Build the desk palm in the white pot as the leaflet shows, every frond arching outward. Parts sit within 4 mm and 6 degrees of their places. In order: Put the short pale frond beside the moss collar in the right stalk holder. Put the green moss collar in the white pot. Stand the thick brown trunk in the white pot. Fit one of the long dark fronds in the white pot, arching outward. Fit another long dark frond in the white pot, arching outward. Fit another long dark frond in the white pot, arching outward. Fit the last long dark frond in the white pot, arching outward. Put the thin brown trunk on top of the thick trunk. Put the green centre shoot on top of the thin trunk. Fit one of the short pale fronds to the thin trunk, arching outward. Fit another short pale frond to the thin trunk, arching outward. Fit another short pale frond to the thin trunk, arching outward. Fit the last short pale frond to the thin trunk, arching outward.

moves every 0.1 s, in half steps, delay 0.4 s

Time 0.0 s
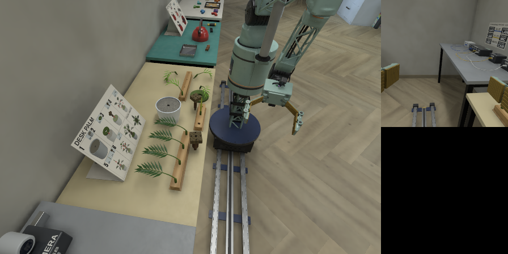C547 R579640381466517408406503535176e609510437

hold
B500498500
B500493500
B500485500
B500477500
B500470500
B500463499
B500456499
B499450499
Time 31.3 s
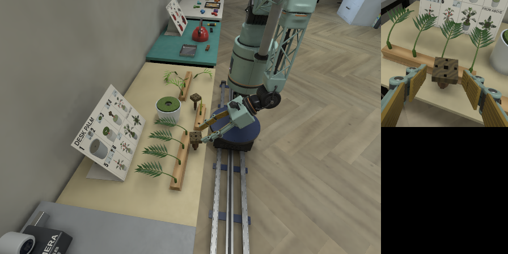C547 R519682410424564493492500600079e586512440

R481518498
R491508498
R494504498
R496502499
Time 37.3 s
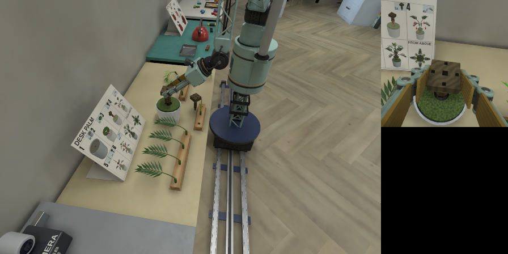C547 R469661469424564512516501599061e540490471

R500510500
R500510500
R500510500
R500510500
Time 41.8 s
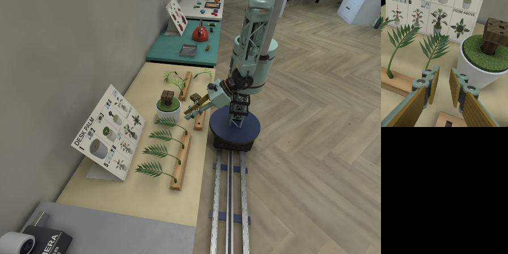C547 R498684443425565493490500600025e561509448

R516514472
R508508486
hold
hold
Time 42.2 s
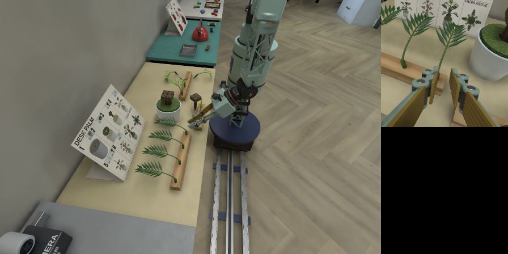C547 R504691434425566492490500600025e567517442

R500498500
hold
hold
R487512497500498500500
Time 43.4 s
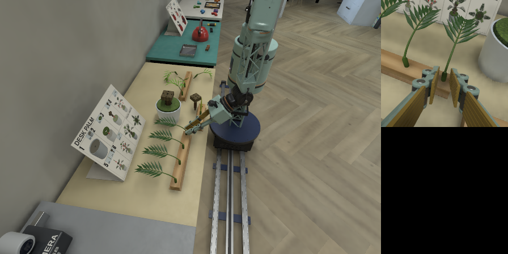C547 R499699430426567492489500599025e563524439

hold
hold
R500500500500500500476
hold
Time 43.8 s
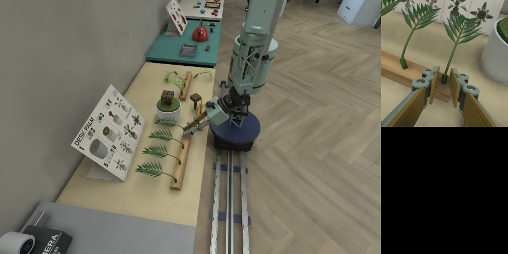C547 R496701430426566490488501599025e559526439

hold
hold
hold
hold
hold
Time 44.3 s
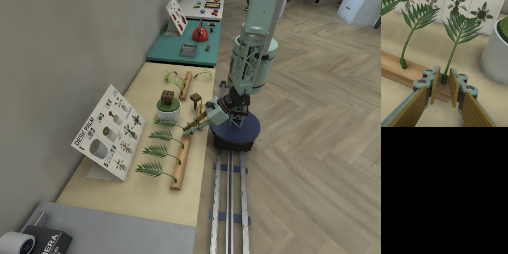C547 R496701430426566490488501599016e559527439

R500494500
R500488500
R500478500
R500472500
R498464499
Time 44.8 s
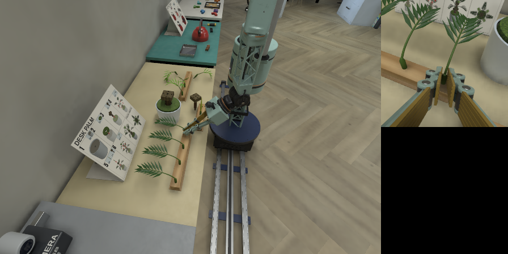C547 R496701430426566490488501599011e559527439

R498462499
R499474502
R500490500
hold
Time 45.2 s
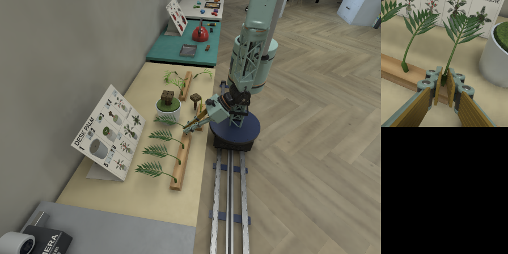C547 R496696430426566490488501599011e560523440

hold
R492482507
R485464513
R476448522
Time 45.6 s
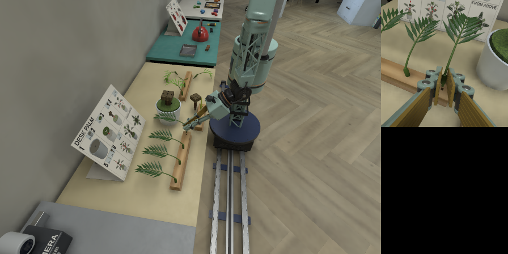C547 R496692430426567490488501599011e560517443

R468440526
R460428532500502503500
R454418540
R451414548499500504500
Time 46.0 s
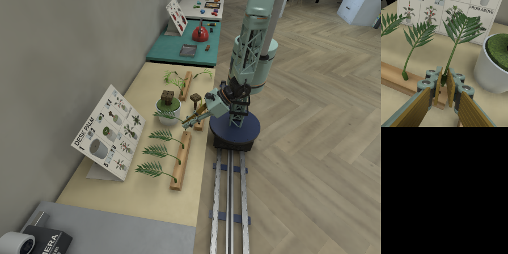C547 R494687432426566490488501599011e559515445

R447414553
R446416557
R444424563
R445434569500502500500
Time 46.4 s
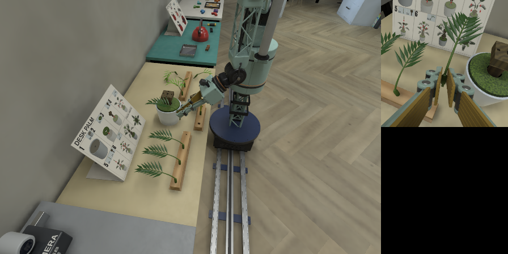C547 R486672439425566490488502599011e554501456

R447448573
R451462571
R454478566500500500500
R462492556
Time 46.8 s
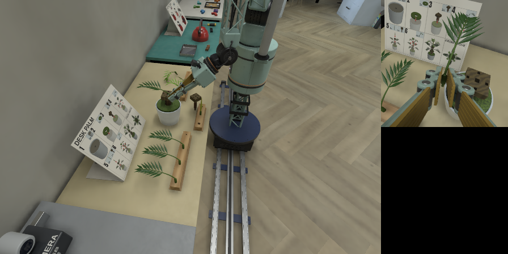C547 R475655451425566489487502599011e547484473

R471506548
R484520528502502501500
R494528511
R500520500
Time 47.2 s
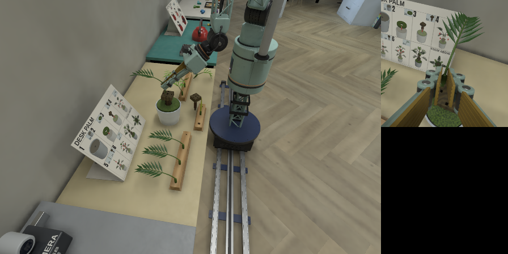C547 R465648466426566488487503599011e538475488

hold
R500500500
hold
hold
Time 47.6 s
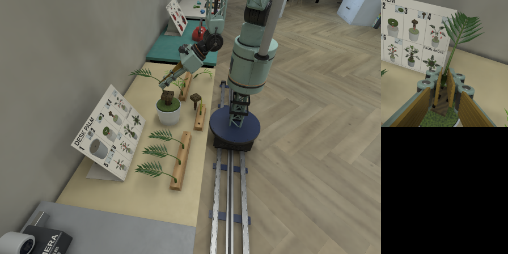C547 R462652471426566489487502599011e532478490

hold
hold
R502502501502500501500
R502506501
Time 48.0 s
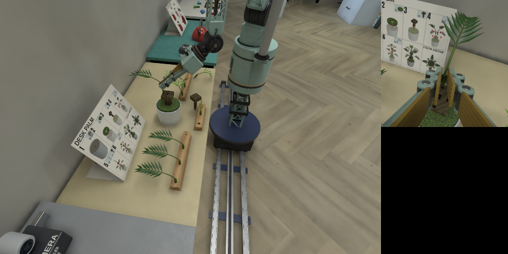C547 R462652471426566489487502599011e532479488

R501510498
R500512500
R500510500
R500510500
R500510500
R500510500
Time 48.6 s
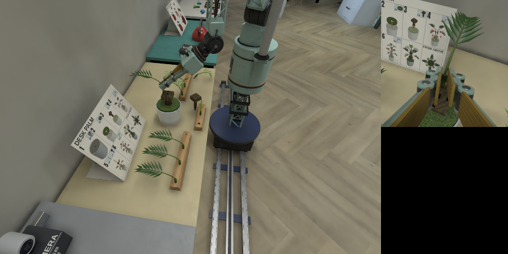C547 R463653471426566490487501599011e531480487

R500510500
R500510500
R500510500
R500510500
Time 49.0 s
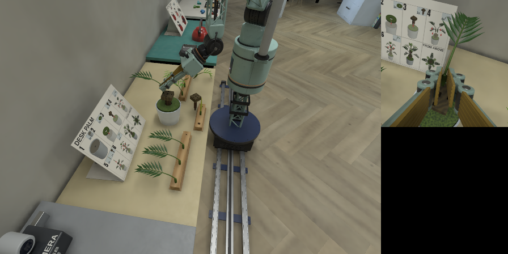C547 R463656471426566490487501599011e530482486

R500512500
hold
R500504500
hold
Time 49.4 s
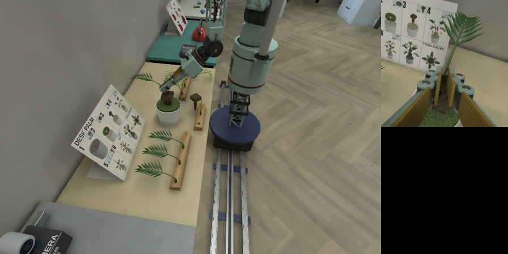C547 R463658471426566490487501599011e529484484

hold
R500502500500502500514
R500502500500502500508
R500502500500500500500
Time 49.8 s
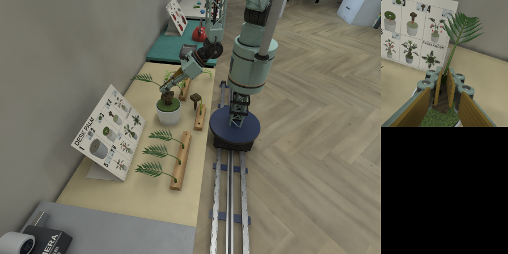C547 R463659471425566490487501599011e528486483

hold
hold
R506494502
R512490501
R523480503
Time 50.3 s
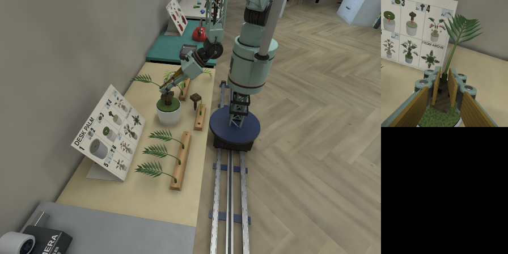C547 R463660471425566490488501599019e528486483

R532474504
R542466505
R542464505
R535470504
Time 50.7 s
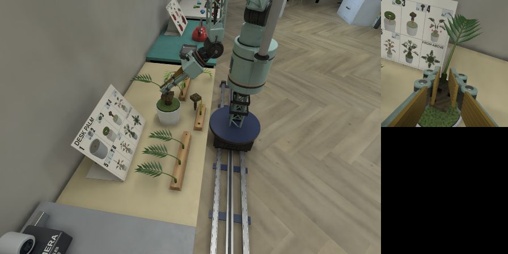C547 R464659471425566490488502599019e529485483

R523482503
R510492500
hold
hold
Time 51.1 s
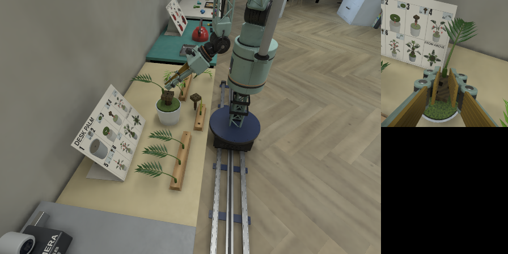C547 R471652472425566489488502599019e537479485

hold
R507508485506500499505
R514516468510500500500
R519524449516502499500
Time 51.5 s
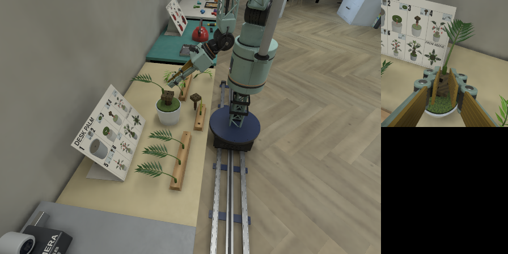C547 R474649472425566490488502599019e541476486

R521530443518506496500
R526532434519510489500
R531534430516514482500
R528532431511516479500
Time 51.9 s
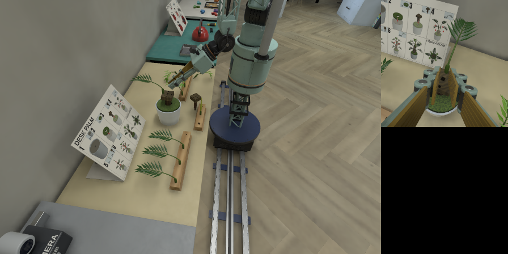C547 R476651469426566492488498599020e543477483

R524530435505516474500
R520530437502514471500
R518528441499514469500
R518530441494514468500
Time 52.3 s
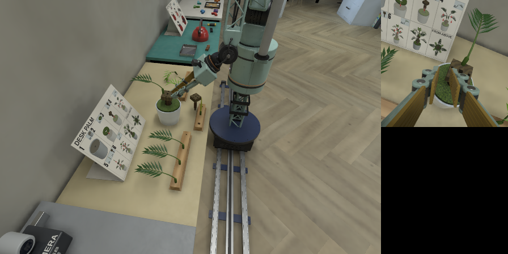C547 R481658456430571505494486599024e550482473

R514532443493512467500
R512534441492512468500
R511536440490510467500
R509538439488510466500
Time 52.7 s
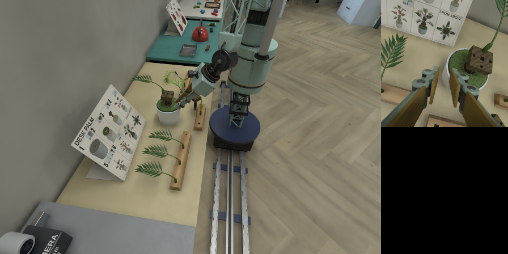C547 R486664443445582516502483598024e551486470

R506540439487510465500
R505544438487508465500
R501542443484508468500
R499540446484506472500
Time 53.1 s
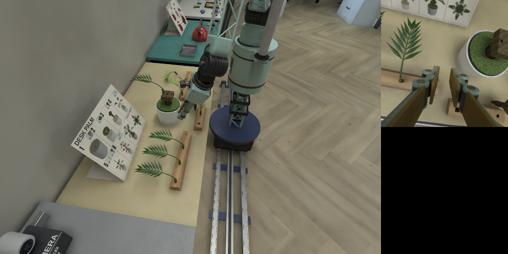C547 R489671430465592517508485599024e545491468

R497538455483504477500
R496536459483504479500
R496532469484504485500
R494526475487502490500
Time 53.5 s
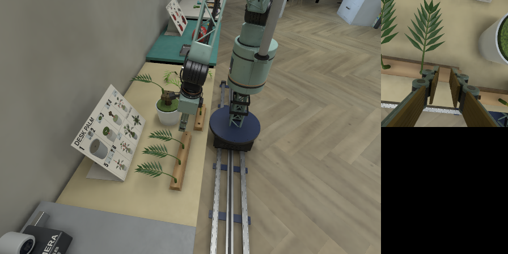C547 R490679416487598512512489599024e536500465

R496514489
hold
hold
hold
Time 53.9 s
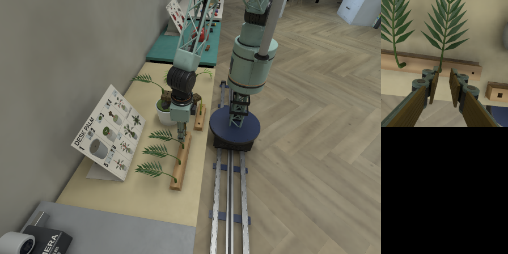C547 R490687407500600503514497599024e528508464

R500502503498500499500
hold
R499508502
R502526501
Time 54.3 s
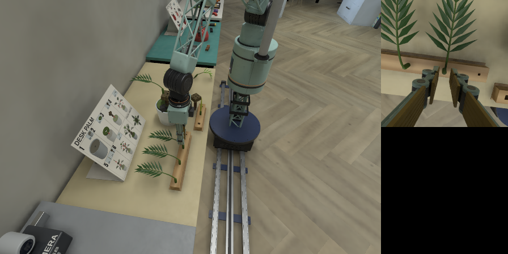C547 R489688405502600500514499599024e526509464

R502542501
R502550501
R500544500
R500534500
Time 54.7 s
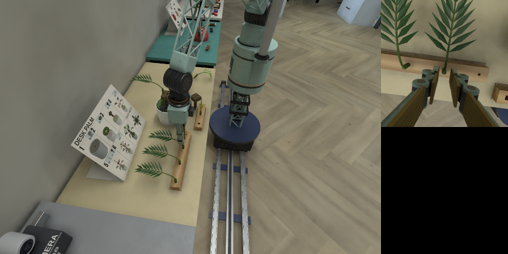C547 R489689405503600500514500599024e526509464

R501520498
R500512500
R500506500
R500502500
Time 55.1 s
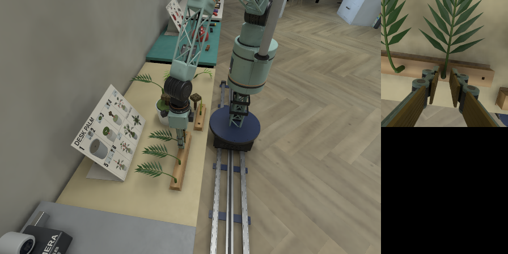C547 R490698406503600500514499599024e524516461

hold
R500500500500500500476
hold
hold
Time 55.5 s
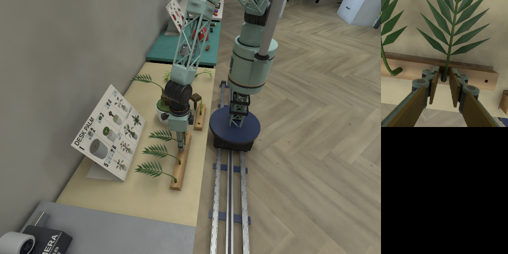C547 R490701405503600500514500599024e523518460

hold
hold
hold
hold
R500494500
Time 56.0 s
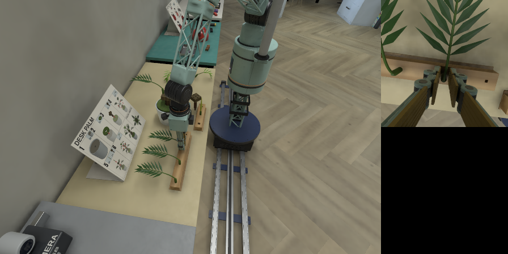C547 R490701405503600500514500599013e523518460

R500488500
R500480500
R499474502
R499466502500500500500
R499460502
R500472500
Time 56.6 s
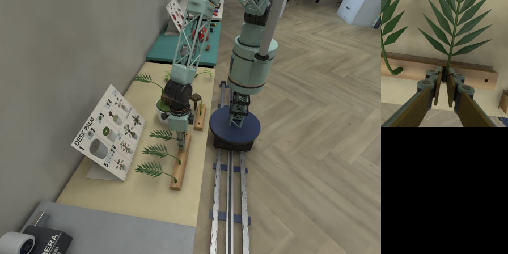C547 R490700405503600500514500599011e523517460

R500490500
R500502500
hold
hold
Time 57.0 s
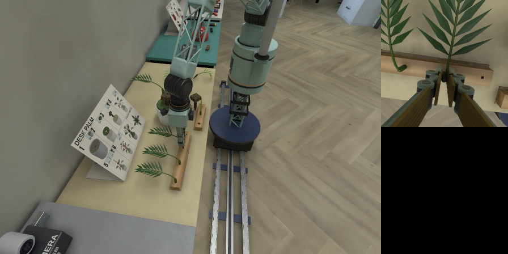C547 R489693405503600499514501599011e525512463

hold
R498482506500504500500
R494464511500508500500
R491446518500514500500
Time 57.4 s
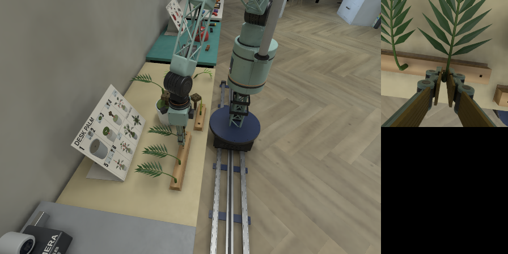C547 R489692405503600499514500599011e525512463

R489442524501520498500
R486436532501528498500
R485434536503534500500
R485436539503536500500
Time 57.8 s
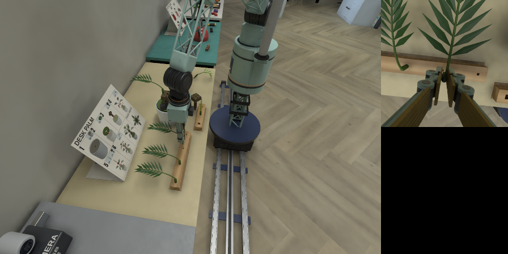C547 R489687407502600499518501598011e525509465

R485440542504536498500
R487444543504538498500
R487448543504538498500
R487452543504538498500
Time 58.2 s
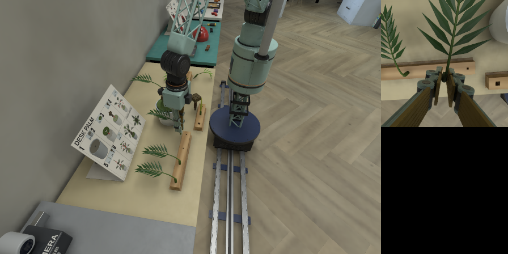C547 R486674414502600498538501592011e526498473

R486454545503538500500
R487458546503538500500
R486462547503536500500
R485464549504536498500
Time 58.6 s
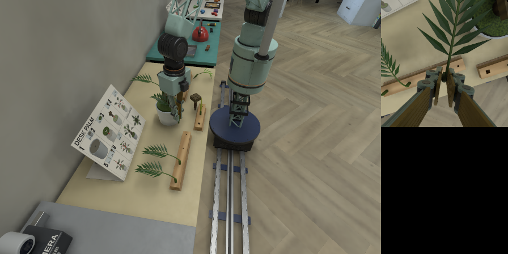C547 R483663423502600498562500579011e527488482

R485466552504538498500
R486468555503538500500
R485472559503538500500
R484476561503536500500
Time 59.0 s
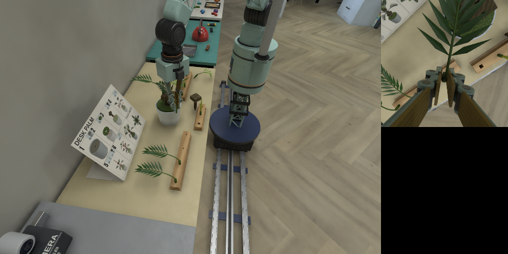C547 R481654432502600498581500559011e528480491

R482480562504536498500
R482484567503538500500
R479488570503538500500
R478492574503536500500
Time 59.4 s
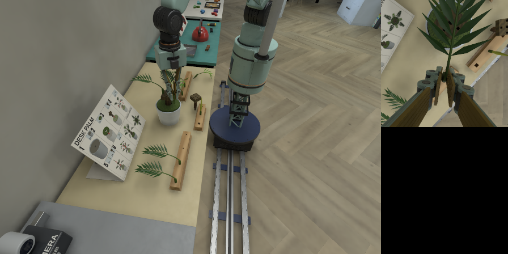C547 R478648444502600498594499535011e528473500

R477500576503534500500
R477506573503530500500
R479512567503524500500
R482522557504516501500
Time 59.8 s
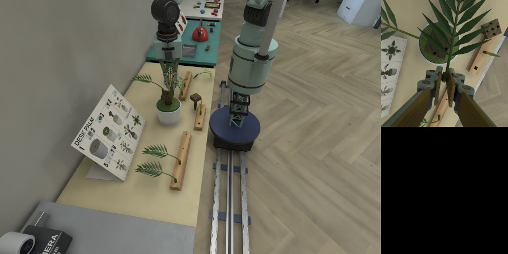C547 R474645458502600497600499508011e526468509

R487528543504510501500
R492532524
R497530508
R500520500
